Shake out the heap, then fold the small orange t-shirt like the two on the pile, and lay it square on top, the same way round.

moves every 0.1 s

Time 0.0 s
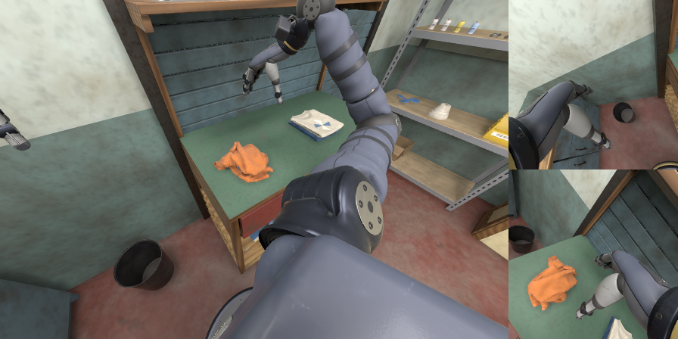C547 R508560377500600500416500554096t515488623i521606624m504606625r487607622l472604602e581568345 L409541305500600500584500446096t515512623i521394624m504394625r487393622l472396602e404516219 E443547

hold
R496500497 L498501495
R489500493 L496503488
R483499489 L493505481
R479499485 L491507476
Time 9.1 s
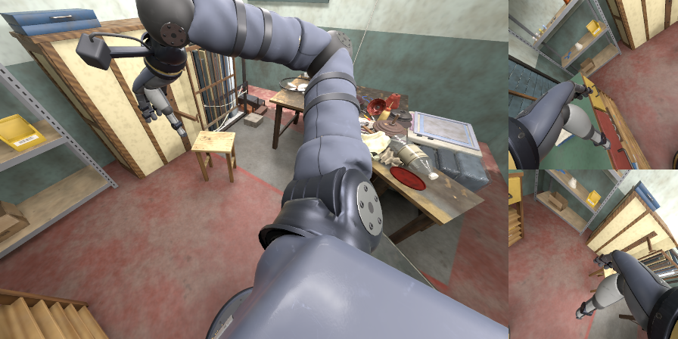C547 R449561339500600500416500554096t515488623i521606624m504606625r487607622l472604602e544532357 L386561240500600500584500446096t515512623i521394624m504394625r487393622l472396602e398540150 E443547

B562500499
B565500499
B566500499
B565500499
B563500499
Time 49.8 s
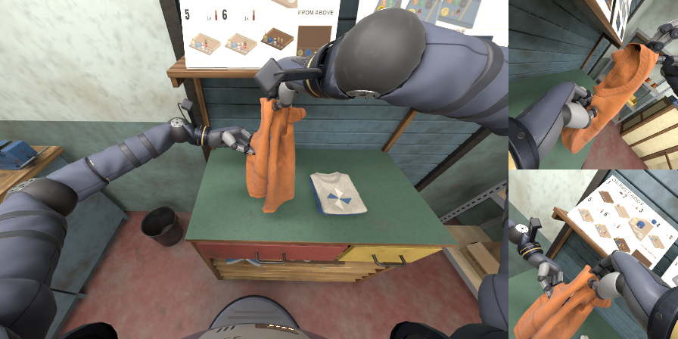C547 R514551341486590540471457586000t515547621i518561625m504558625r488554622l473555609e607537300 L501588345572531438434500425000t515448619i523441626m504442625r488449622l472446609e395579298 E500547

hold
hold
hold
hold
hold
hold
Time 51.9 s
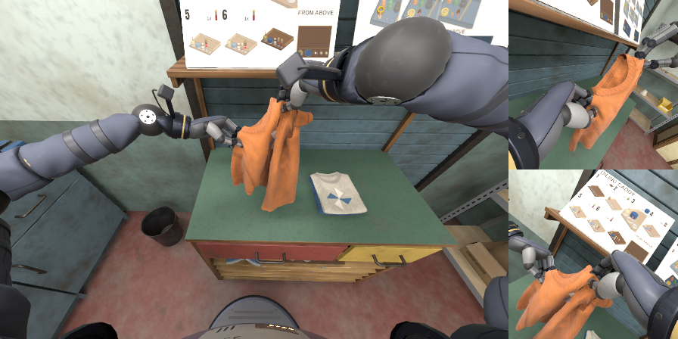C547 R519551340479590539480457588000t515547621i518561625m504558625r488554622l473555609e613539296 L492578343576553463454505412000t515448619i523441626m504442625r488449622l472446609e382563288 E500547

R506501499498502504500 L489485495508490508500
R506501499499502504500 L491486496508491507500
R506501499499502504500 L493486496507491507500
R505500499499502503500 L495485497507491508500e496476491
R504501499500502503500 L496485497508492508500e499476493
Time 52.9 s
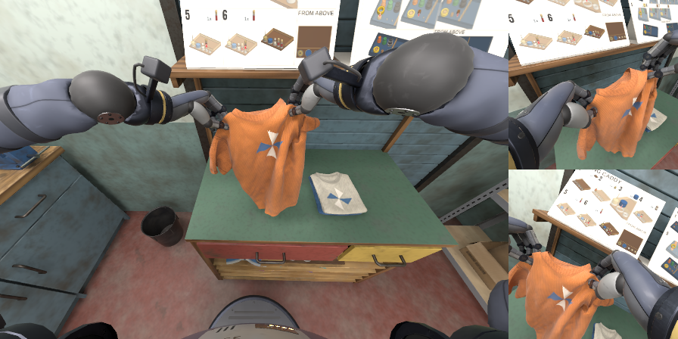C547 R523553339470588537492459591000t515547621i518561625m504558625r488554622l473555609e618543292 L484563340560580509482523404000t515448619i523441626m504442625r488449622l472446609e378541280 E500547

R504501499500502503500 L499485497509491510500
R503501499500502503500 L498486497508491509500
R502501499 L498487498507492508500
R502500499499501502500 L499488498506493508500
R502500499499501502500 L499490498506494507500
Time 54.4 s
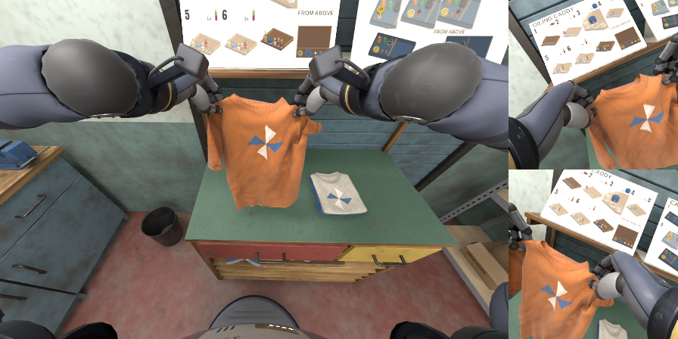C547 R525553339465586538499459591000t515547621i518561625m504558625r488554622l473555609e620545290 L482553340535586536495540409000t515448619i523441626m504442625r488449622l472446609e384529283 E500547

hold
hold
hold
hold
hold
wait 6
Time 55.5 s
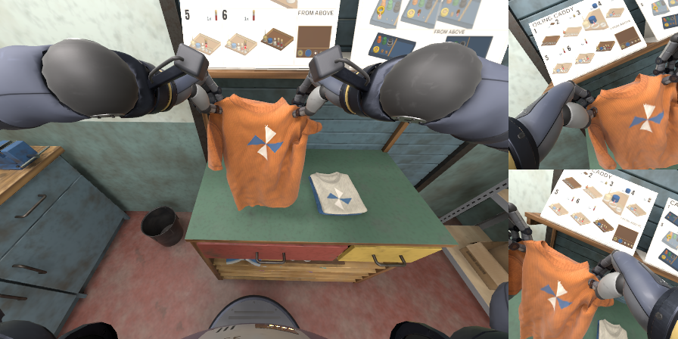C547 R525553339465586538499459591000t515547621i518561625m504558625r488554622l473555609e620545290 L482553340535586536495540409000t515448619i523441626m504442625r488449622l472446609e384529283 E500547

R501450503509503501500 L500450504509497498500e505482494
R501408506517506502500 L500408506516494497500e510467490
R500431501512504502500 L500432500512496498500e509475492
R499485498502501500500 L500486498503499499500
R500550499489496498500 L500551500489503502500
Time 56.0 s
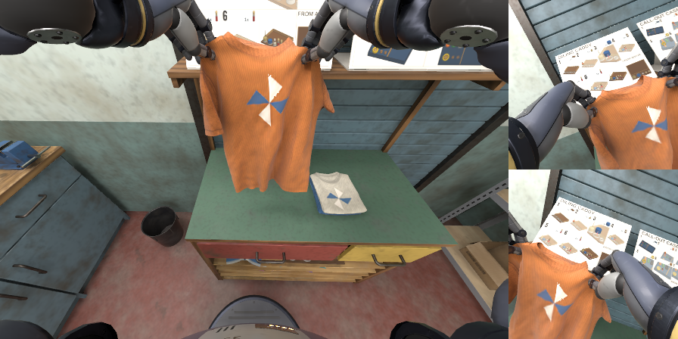C547 R525528341466578552505446584000t515547621i518561625m504558625r488554622l473555609e616535292 L482528342536578551502554416000t515448619i523441626m504442625r488449622l472446609e387520282 E500547

R500593500480493497500e515536496 L500593500479507504500e491529510
R500570500485495498500 L501570499484506503500
R500515498496499500500 L500515498496501500500
R500448498511504502500 L499448499511496498500
R500407500521507503500e487464502 L499407501521493496500e510470490
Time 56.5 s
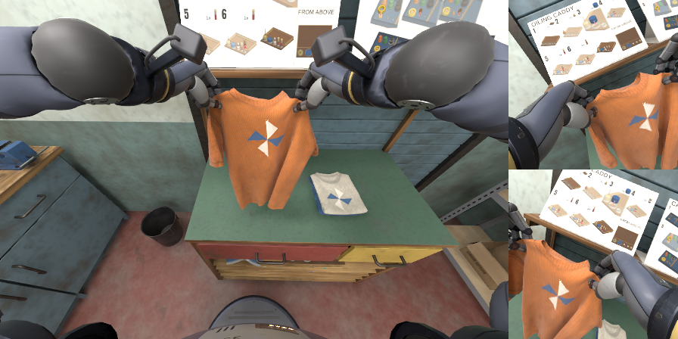C547 R525545340465585540500457590000t515547621i518561625m504558625r488554622l473555609e618542290 L482545341536585539497542409000t515448619i523441626m504442625r488449622l472446609e385526282 E500547

R500431500515505502500 L500431500516495497500i496525489
R501485501503501500500 L500485500504499500500
R500551502489496498500 L501551502489504502500l500501500
R500593500480493497500e514536497 L501593500479506504500m501511495e491529511
R500569498485495498500 L500569498484505503500e494520506
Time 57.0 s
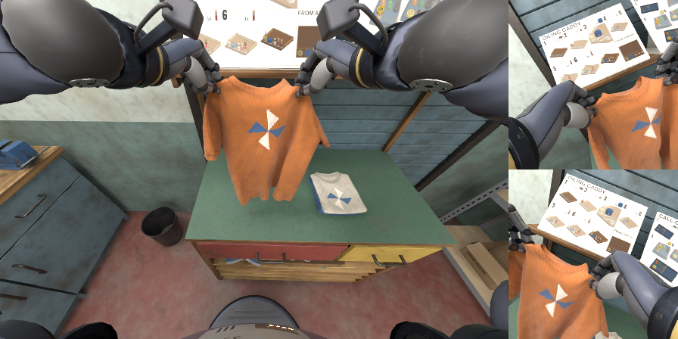C547 R525548340466586538499459591000t515547621i518561625m504558625r488554622l473555609e619543290 L482548341535586536496540408000t516448619i524441626m504442625r488449622l472447609e385527283 E500547

R500514497496499500500 L499514497496501500500e498504500
R500449498511504501500 L499449498511496498500e504483494
R500408501521507503500 L500408501521493496500e509470490
R500431501515505502500 L500431501515495497500
R501485501503501500500 L500485501504499500500
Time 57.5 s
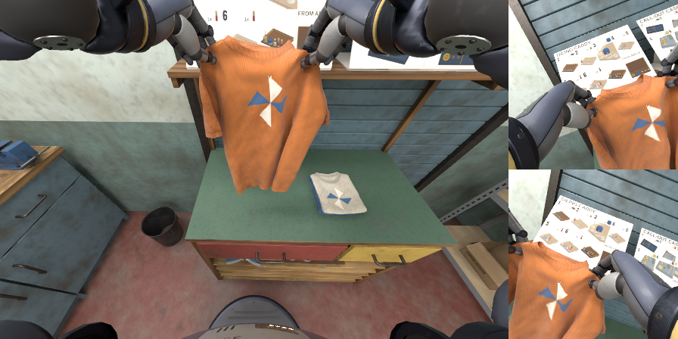C547 R525527341466578552505446584000t515547621i518561625m504558625r488554622l473555609e616535292 L482527342536578551502554416000t516448619i524441626m504443625r488449622l472447609e387520281 E500547

R500551502489496498500 L500551502489504503500
R500592499480494497500e514536497 L500592500479507504500e490529510
R500569498485495498500e510525496 L500569498485505502500e493520505
R500523497 L500523496e498506501
R500498495502501500500 L500498495502499500500e500501501
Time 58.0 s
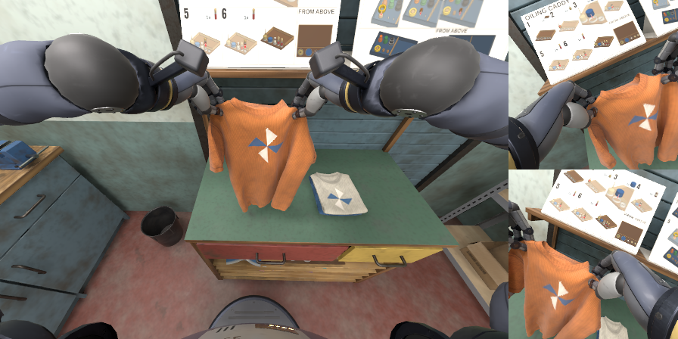C547 R525555339465588533497464593000t515547621i518561625m504558625r488554622l473555609e620545289 L482555340536588532494536407000t516448619i524441626m504443625r488449622l472447609e384529282 E500547

R500494495505502501500 L499494496505498500500
R500497499
hold
R500500502
hold
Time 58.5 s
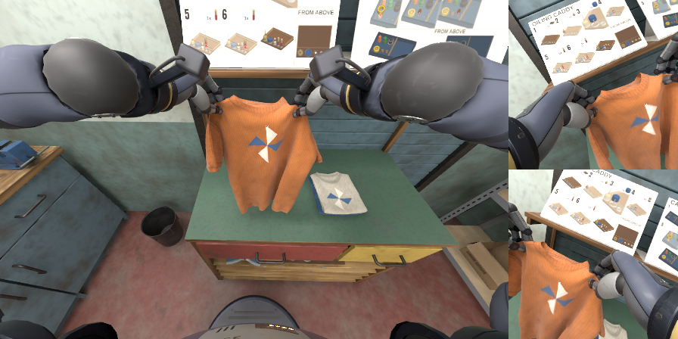C547 R525553339465586537499460592000t515547621i518561625m504558625r488554622l473555609e620545289 L482553340535586536496540408000t516448619i524441626m504443625r488449622l472447609e385529283 E500547

hold
hold
L500499500
hold
hold
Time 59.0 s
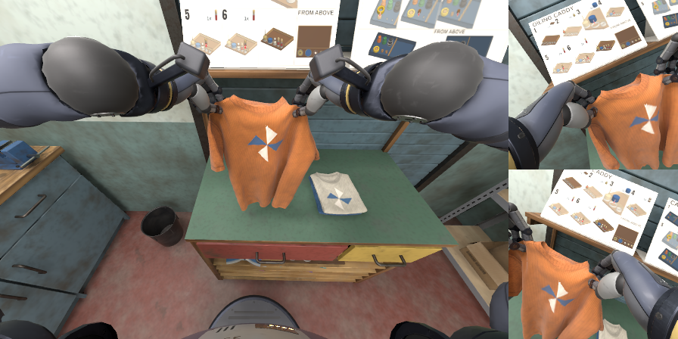C547 R525553339465586538499460591000t515547621i518561625m504558625r488554622l473555609e620545290 L482553340535586536496540408000t516448619i524441626m504443625r488449622l472447609e385529283 E500547

L500500499
hold
hold
hold
hold
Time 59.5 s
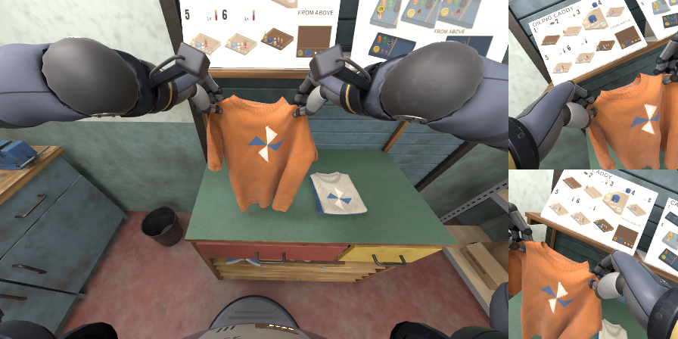C547 R525553339465586538499460591000t515547621i518561625m504558625r488554622l473555609e620545290 L482553340535586536496540408000t516448619i524441626m504443625r488449622l472447609e385529283 E500547

hold
hold
hold
hold
hold
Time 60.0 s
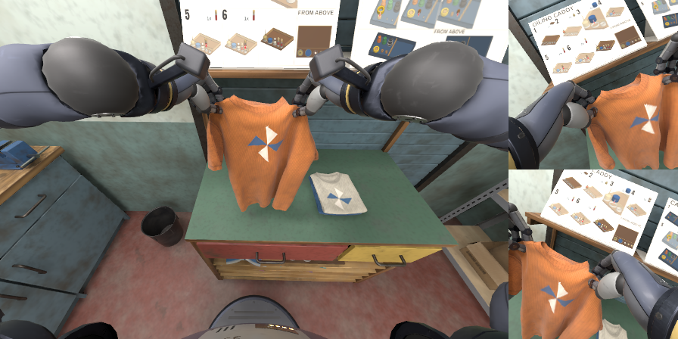C547 R525553339465586538499460591000t515547621i518561625m504558625r488554622l473555609e620545290 L482553340535586536496540408000t516448619i524441626m504443625r488449622l472447609e385529283 E500547

hold
hold
hold
hold
hold
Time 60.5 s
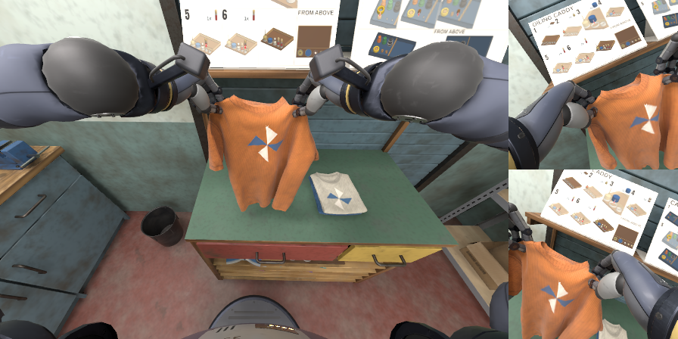C547 R525553339465586538499460591000t515547621i518561625m504558625r488554622l473555609e620545290 L482553340535586536496540408000t516448619i524441626m504443625r488449622l472447609e385529283 E500547

hold
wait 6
R499503500498498502500 L501499500
R499508501496496505500
R500511502495494507500 L502499500501501501500
R500512502493492509500 L503499500501501502500
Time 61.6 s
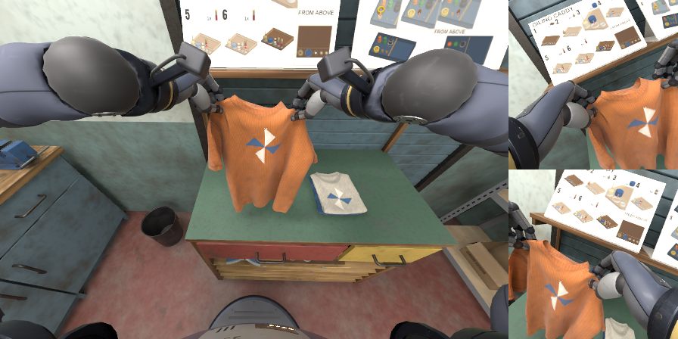C547 R525556339458585531496464593000t515547621i518561625m504558625r488554622l473555609e623549288 L483553340535586536495540409000t516448619i524441626m504443625r488449622l472447609e385528284 E500547

R499514502492491510500 L504498500500501502500
R498516502492491510500 L503498500500501502500
R498517503491491511500 L503498500501501502500
R497517503491490512500 L503498500501501502500
R497517503491490511500 L504498501500501502500
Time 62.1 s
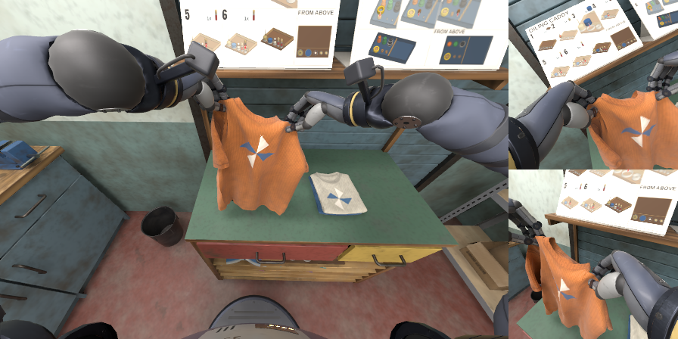C547 R523565340438578508485478596000t515547621i518561625m504558625r488554622l473555609e628558282 L484552340532587537492541409000t516448619i524441626m504443625r488449622l472447609e387527285 E500547

R498517503491491511500 L504498501500501502500
R497516503491491511500 L504498500501501502500
R496515503492491510500 L503498500501502502500
R494514503493492509500 L503498500501502503500
R492514503493493509500 L504497500
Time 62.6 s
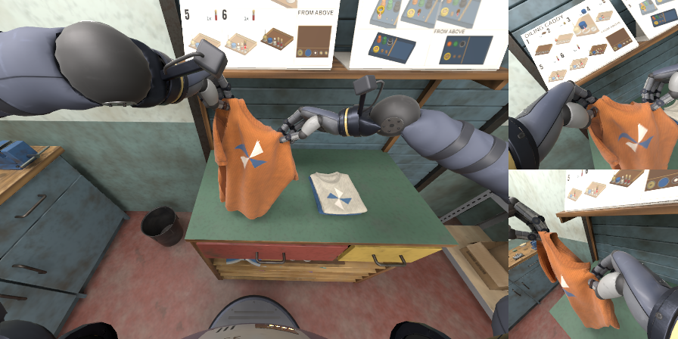C547 R520573340425564485472489595000t515547621i518561625m504558625r488554622l473555609e628565280 L486551340529588537487542410000t516448619i524441626m504443625r488449622l472447609e389525286 E500547

R491515503493492509500 L504498500500501502500
R491515504493492510500e493515507 L504498501500501503500
R489515504492492510500 L503498501501501502500
R488515503492492509500 L503498500501501502500
R487514503493492508500 L503499500500501502500
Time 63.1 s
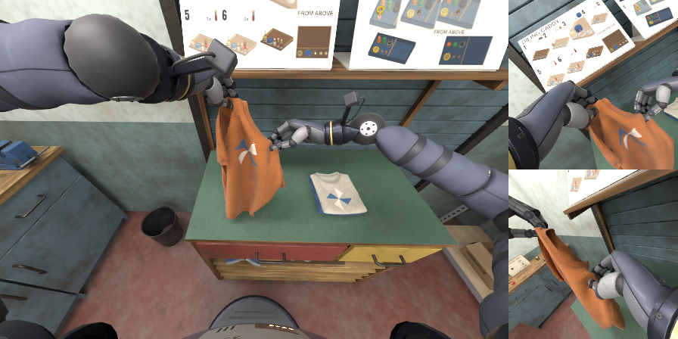C547 R514581342418546464458497591000t515547621i518561625m504558625r488554622l473555609e623575285 L488550341526589537484542411000t516448619i524442626m504443625r488449622l472447609e391523288 E500547

R488512503494493508500 L503498500500501502500
R489511503495494507500 L502498500
R491509502495495505500 L502498500501501501500
R493506501496497504500 L502498500
R496504500498498503500 L501499500500500501500
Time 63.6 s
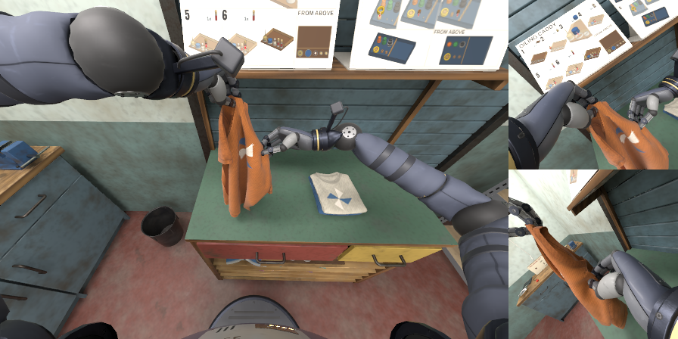C547 R509585343418532452449500586000t515547621i518561625m504558625r488554622l473555609e616585289 L490550341524590537481542411000t516448619i524442626m504443625r488449622l472447609e393522288 E500547

R498503500t504520490i502482494m500492497r500501500l500502500 L501499499500500501500
Rt501501499i503492498m500499499r500505500l499506500
Rt500486503i503501500m500504500r500508499l499509500
Rt499484503i501502500m500505500r500508500l500507500
Rt499484503i501504500m500505501l500504500 L499500500
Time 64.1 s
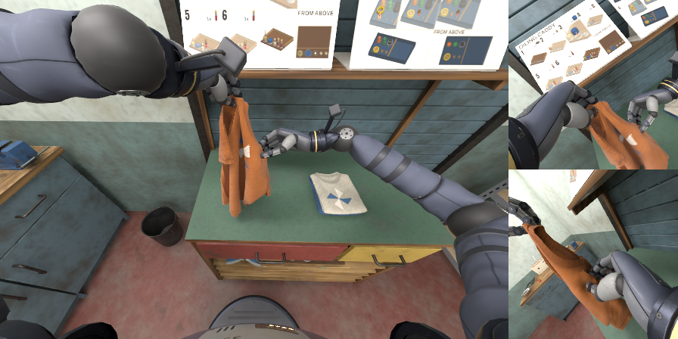C547 R508586343418531451449500586010t515536624i521561625m504561625r488561621l472563609e616586289 L490549341523590537481542411000t516448619i524442626m504443625r488449622l472447609e393522289 E500547

Rt500494501i500502500m500502500r500502500
Rt500499500l500501500 L500500500
Rt500498500i500503500m500503500r500504500l500504500
Ri500504500m500504500l500504500
hold
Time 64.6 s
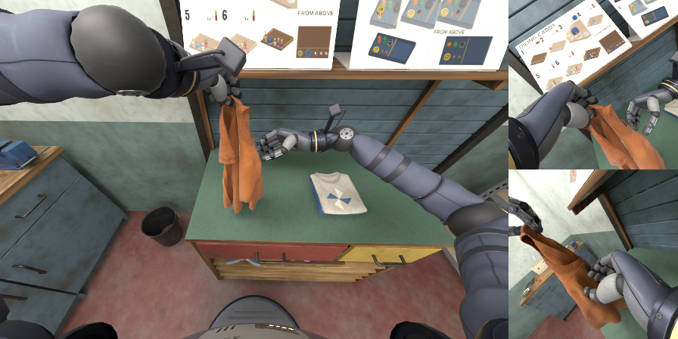C547 R508586343418531451449500586022t515528625i521565625m504565625r488566622l472568609e616586289 L490550341524590537481542411000t516448619i524442626m504443625r488449622l472447609e393522289 E500547

hold
Rt500497500i500503500m500503500r500503500l500504500
Rt500496500i500504500m500504500r500504500l500505500
Rt500496500
Rr500502500
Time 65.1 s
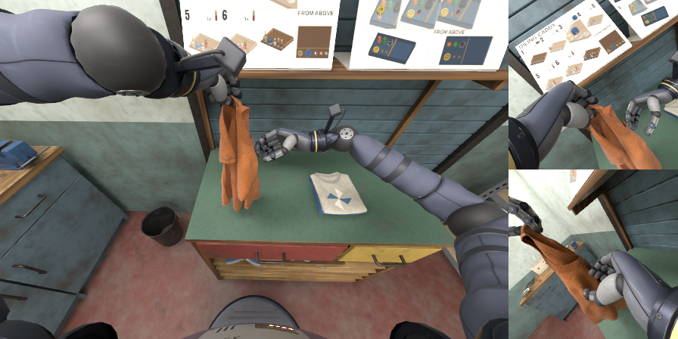C547 R508586343418531451449500586031t515524625i521570625m504570625r488570622l472573609e616586289 L490550341524590537481542411000t516448619i524442626m504443625r488449622l472447609e393522289 E500547

Rt500497500i500503500m500503500r500503500l500503500
Rt500495500i500504500m500504500r500505500l500504500
Rr500504500
Ri500502500
hold
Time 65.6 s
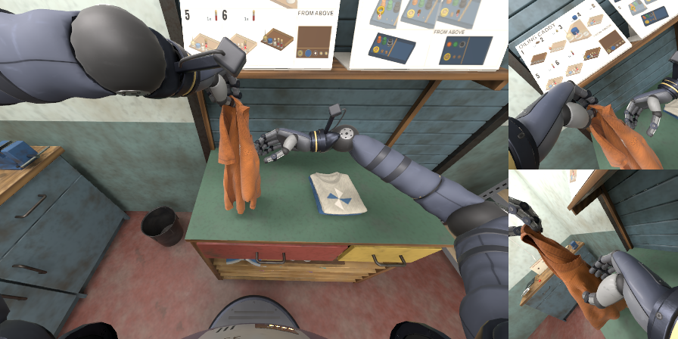C547 R508586343418531451449500586040t515519625i521574625m504574625r488575622l472577609e616586289 L490550341524590537481542411000t516448619i524442626m504443625r488449622l472447609e393522289 E500547

hold
Rt500497500i500504500m500504500r500503500l500504500
Rt500496500r500504500
hold
hold
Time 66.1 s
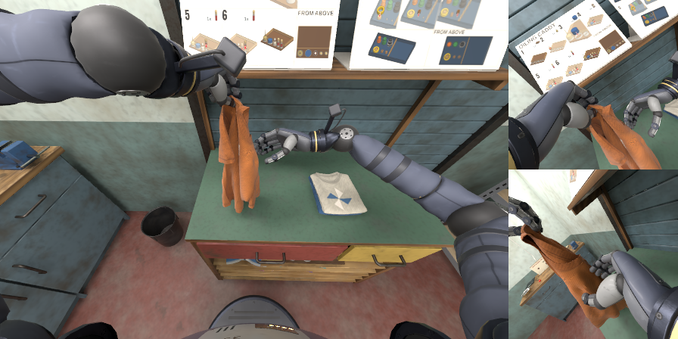C547 R508586343418531451449500586048t514515625i521578625m504578625r488579622l472581609e616586289 L490550341524590537481542411000t516448619i524442626m504443625r488449622l472447609e393522289 E500547

Rt501497500i500503500m500503500r500503500l501503500
Rt501496500i500505500m500505500r500504500l501505500
Rt500496500m500504500
hold
R501500500
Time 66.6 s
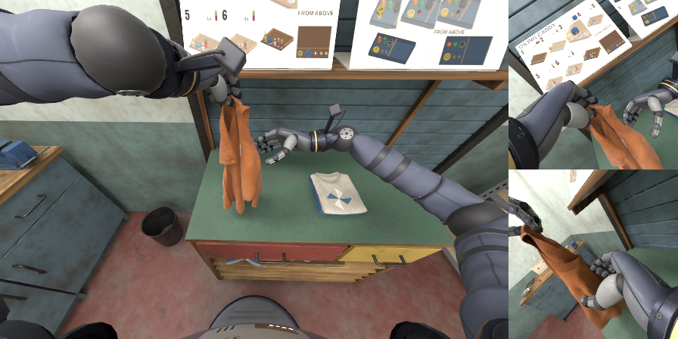C547 R508586343418531451449500586057t515511625i521583625m504583625r488583622l473586609e616586289 L490550341524590537481542411000t516448619i524442626m504443625r488449622l472447609e393522289 E500547

R504500501
R507501503
R511502505
R514502506
R514502505
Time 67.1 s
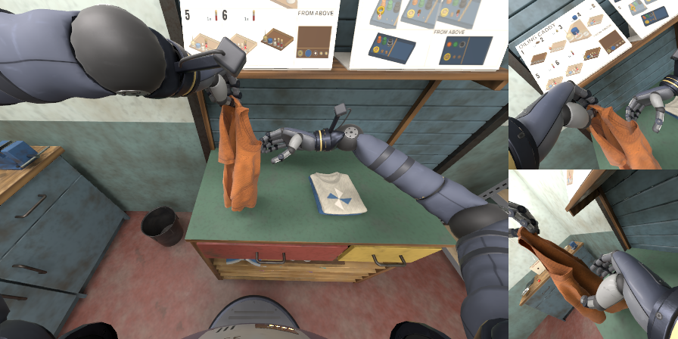C547 R513587345418531451449500586057t515511625i521583625m504583625r488583622l473586609e617587288 L490550341524590537481542411000t516448619i524442626m504443625r488449622l472447609e393522289 E500547

R511502504
R506501502
hold
hold
hold
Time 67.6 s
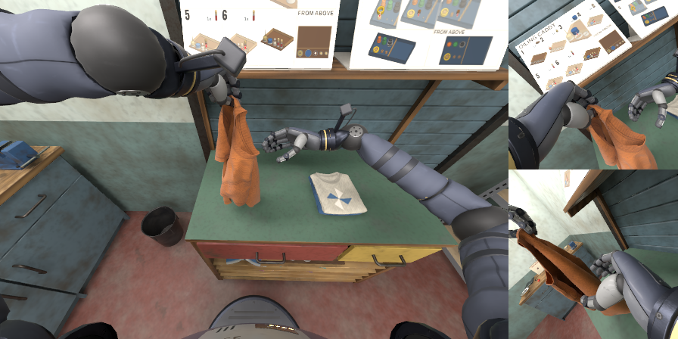C547 R516587346418531451449500586057t515511625i521583625m504583625r488583622l473586609e617587287 L490550341524590537481542411000t516448619i524442626m504443625r488449622l472447609e393522289 E500547

hold
R499500500
hold
hold
hold
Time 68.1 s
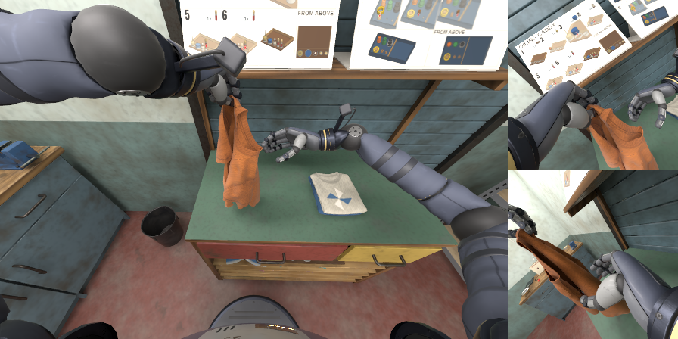C547 R515587346418531451449500586057t515511625i521583625m504583625r488583622l473586609e617587287 L490550341524590537481542411000t516448619i524442626m504443625r488449622l472447609e393522289 E500547

hold
hold
hold
hold
hold
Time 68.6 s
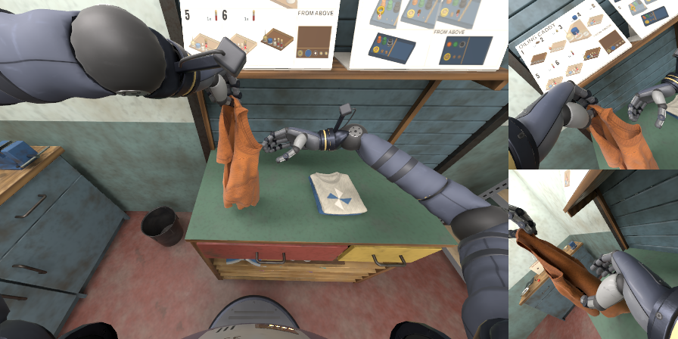C547 R515587346418531451449500586057t515511625i521583625m504583625r488583622l473586609e617587287 L490550341524590537481542411000t516448619i524442626m504443625r488449622l472447609e393522289 E500547

hold
hold
hold
hold
hold
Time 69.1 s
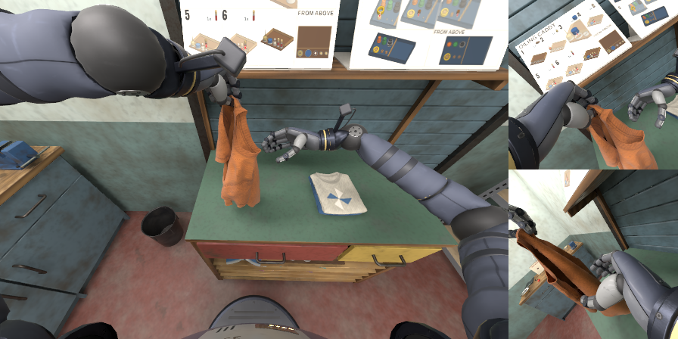C547 R515587346418531451449500586057t515511625i521583625m504583625r488583622l473586609e617587287 L490550341524590537481542411000t516448619i524442626m504443625r488449622l472447609e393522289 E500547

hold
hold
hold
hold
hold
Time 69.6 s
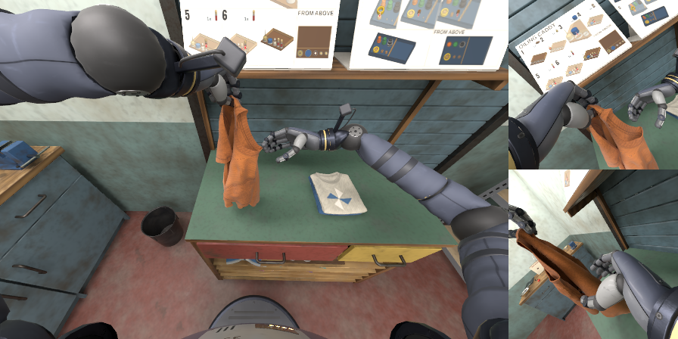C547 R515587346418531451449500586057t515511625i521583625m504583625r488583622l473586609e617587287 L490550341524590537481542411000t516448619i524442626m504443625r488449622l472447609e393522289 E500547

hold
hold
hold
hold
hold
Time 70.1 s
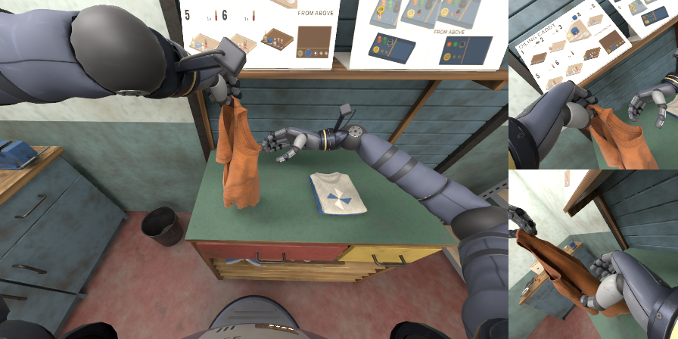C547 R515587346418531451449500586057t515511625i521583625m504583625r488583622l473586609e617587287 L490550341524590537481542411000t516448619i524442626m504443625r488449622l472447609e393522289 E500547

hold
hold
hold
hold
hold
hold
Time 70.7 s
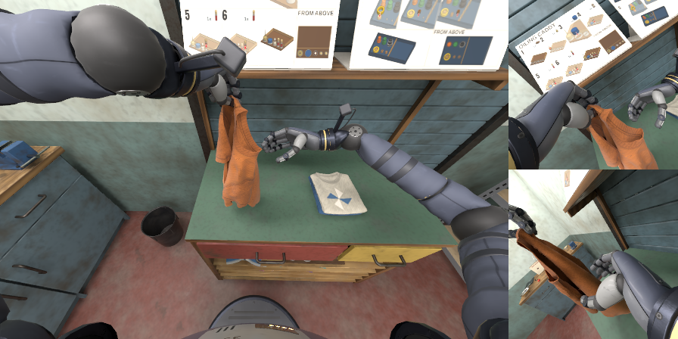C547 R515587346418531451449500586057t515511625i521583625m504583625r488583622l473586609e617587287 L490550341524590537481542411000t516448619i524442626m504443625r488449622l472447609e393522289 E500547

hold
hold
hold
hold
hold
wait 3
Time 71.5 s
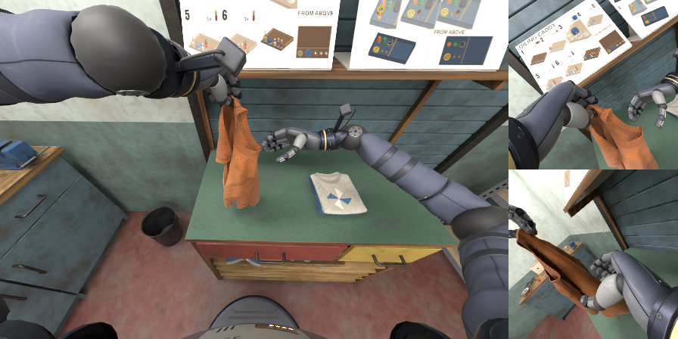C547 R515587346418531451449500586057t515511625i521583625m504583625r488583622l473586609e617587287 L490550341524590537481542411000t516448619i524442626m504443625r488449622l472447609e393522289 E500547

hold
hold
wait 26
R499500497500503500500t500502500r500499500l500499500
R499501493500505500500t500501500r500498500l500497500
R499502490500507500500t500507500i500497500m500498500
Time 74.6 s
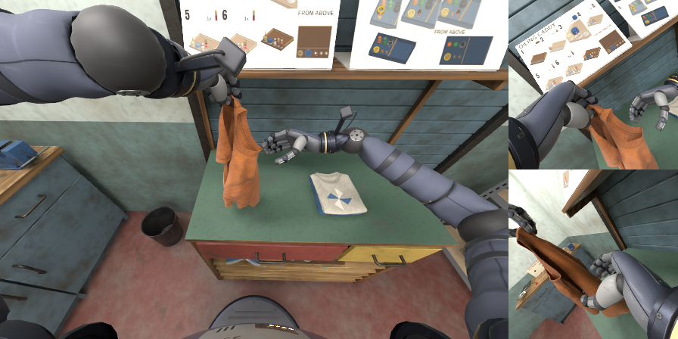C547 R515588344416531456453500588056t515512625i521583625m504583625r488582622l473584609e619586285 L490550341524590537481542411000t516448619i524442626m504443625r488449622l472447609e393522289 E500547

R499502489500509500500t500502500m500497500r500498500
R499502487500511500500t500509499i500495500l500499500
R498503486500512500500t500500499i500498500m500497500r500498500l500498500e516483486
R497502486500512500500t500505500i500497500e515479488
R498502486500512500500t500498500i500499500m500498500r500498500l500498500
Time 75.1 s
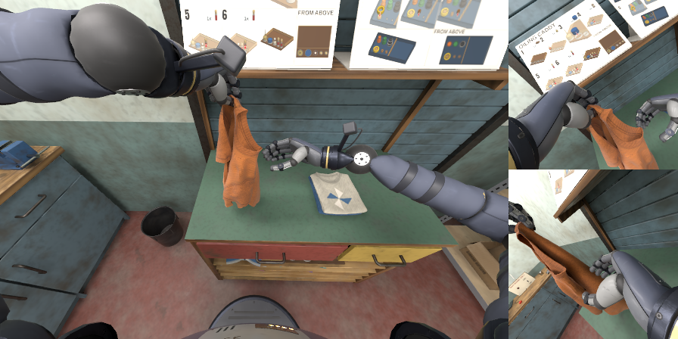C547 R514589338408531475473500596044t515519624i521578625m504579625r488579622l473581609e627579278 L490549341524590537481542411000t516448619i524442626m504443625r488449622l472447609e393522289 E500547

R499502489500510500500i500499500
R499501491500507500500m500499500
R498501491499505500500
R497502491499505500500t500501500i500499500r500498500l500499500e503506494
R498502491500507500500t500506500i500497500m500499500e501520490
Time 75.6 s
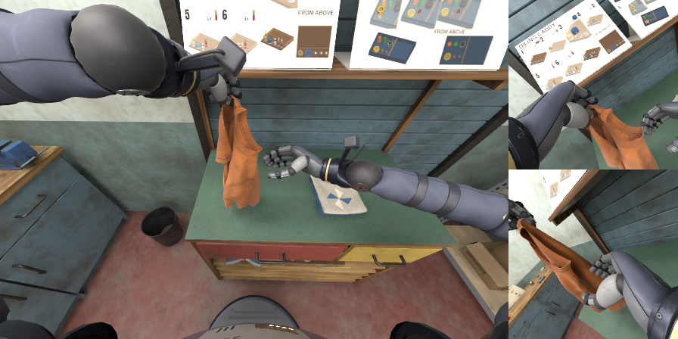C547 R513590333406531487486500599045t515517624i521577625m504577625r488577622l473580609e630573275 L490549341524590537481542411000t516448619i524442626m504443625r488449622l472447609e393522289 E500547

R498501491500508500500t500500501i500499500m501500500r500498500l500498500
R499501492500508500500t501508499i500495499m500497499
R499501494500506500500t500499500i500499500m500498500
R499501497500503500500
hold
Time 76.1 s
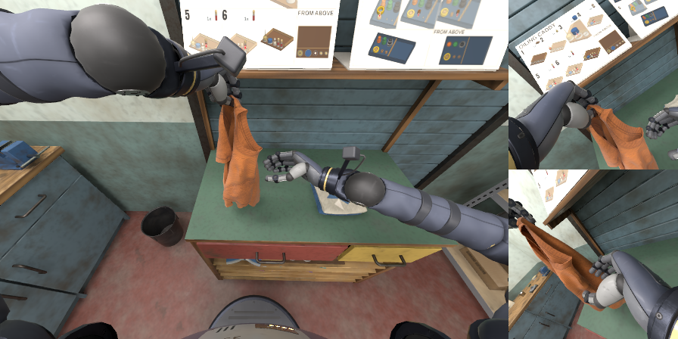C547 R512591330405531497497500600040t515520624i521574625m504575625r488576622l473578609e629584270 L490549341524590537481542411000t516448619i524442626m504443625r488449622l472447609e393522289 E500547

R500500500i500501500
hold
hold
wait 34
R496501500
R492502500
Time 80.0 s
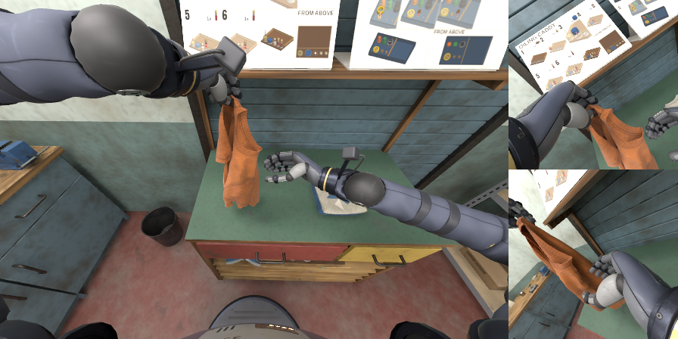C547 R512591330405531496496500600041t515519624i521575625m504575625r488576622l473578609e629585271 L490549341524590537481542411000t516448619i524442626m504443625r488449622l472447609e393522289 E500547

R489503500
R486503500
R485504500
R485504500
R486504500
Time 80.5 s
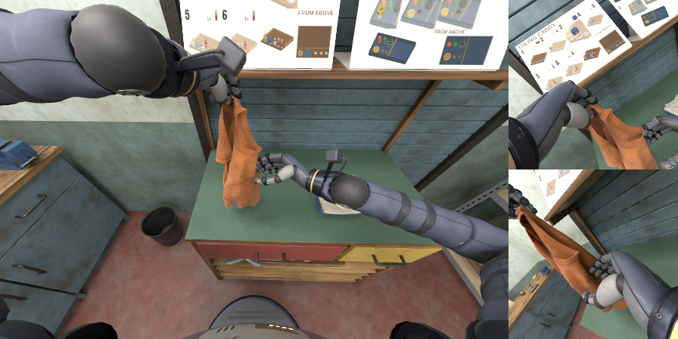C547 R504593330405531496496500600041t515519624i521575625m504575625r488576622l473578609e623592275 L490549341524590537481542411000t516448619i524442626m504443625r488449622l472447609e393522289 E500547

R487503500
R490502500
R494502500
hold
hold
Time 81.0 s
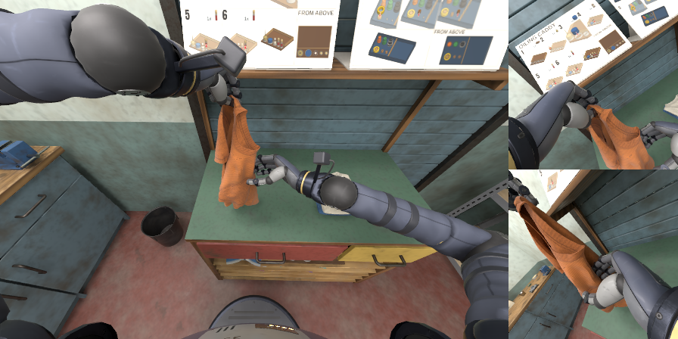C547 R500594330405531497496500600041t515519624i521575625m504575625r488576622l473578609e619596278 L490549341524590537481542411000t516448619i524442626m504443625r488449622l472447609e393522289 E500547

Rt500502500i500497500m500497500r500497500l500497500
Rt500507499i500496500m500498500r500494500l500494500
Rt500502500i500498500m500498500r500498500l500498500
Rt501509498i500495499m500498499r500495500l500495500
Rt500501500i500498500m500497500r500499500l500499500
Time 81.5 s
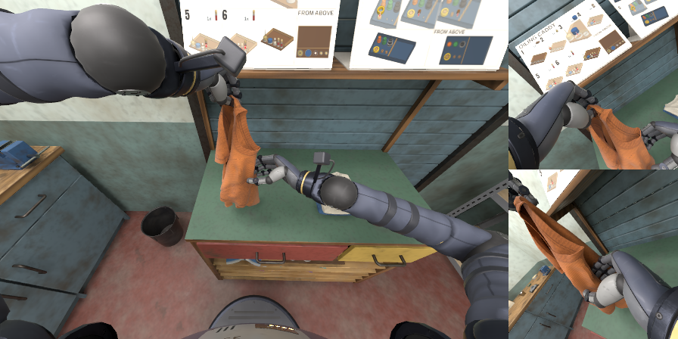C547 R500594330405531497496500600033t515524624i521571625m504572625r488572622l473573609e619596278 L490549341524590537481542411000t516448619i524442626m504443625r488449622l472447609e393522289 E500547

Rt500505500i500497500m500499500r500495500l500496500
Rt499497501i500500501m500499500r500501500l500501500
Rt500505499i500496499m500498500r500496500l500496500
Rt500500501i500498500m500497500r500499500l500499500
Rt500505499i500497499m500499500r500496500l500496500
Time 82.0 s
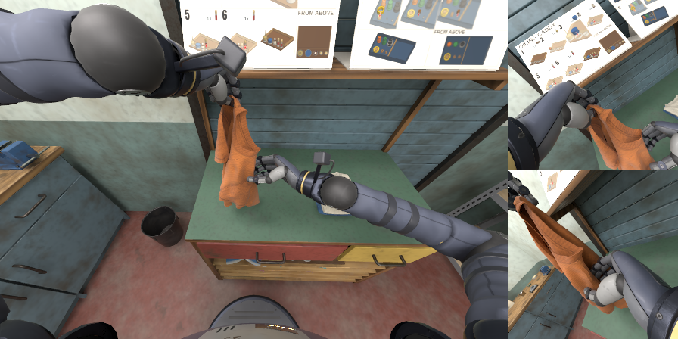C547 R500594330405531497496500600025t515528624i521567625m504569625r488567622l473569609e619596278 L490549341524590537481542411000t516448619i524442626m504443625r488449622l472447609e393522289 E500547

Rt500498501i500501501m500498501r500501500l500501500
hold
Rt500500501i500498500m500497500r500499500l500499500
Rt500504499m500499499r500494500l500494500
Rt501513497i500493499m500497499
